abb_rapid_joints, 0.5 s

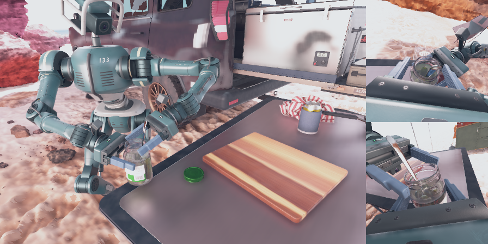R joints 63 -11 -73 52 -75 20 -50, 543 297 97, 26 94 -21, 96 -27 -1, 80. L joints 94 77 -104 97 155 -33 106, 542 293 144, 57 -73 -38, -79 -61 0, 82. Torso joints 236. Camera 1089 481 464, -91 -8 -41, -7 100 -4
T_ROB_R: MoveAbsJ [63.3,-11.3,-72.6,52.4,-75.2,19.6,-49.8], vmax, fine, tool0;
T_ROB_R: g_MoveTo 80.1;
T_ROB_L: MoveAbsJ [93.7,76.9,-104.2,96.8,154.5,-33.2,105.6], vmax, fine, tool0;
T_ROB_L: g_MoveTo 82.3;
Set_torso [236.3];

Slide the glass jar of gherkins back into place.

T_ROB_R: MoveAbsJ [63.4,-11.1,-72.6,52.9,-75.3,19.4,-49.6], vmax, fine, tool0;
T_ROB_R: g_MoveTo 70.2;
T_ROB_L: MoveAbsJ [93.7,77.0,-104.2,96.8,154.6,-33.4,105.6], vmax, fine, tool0;
T_ROB_L: g_MoveTo 54.0;
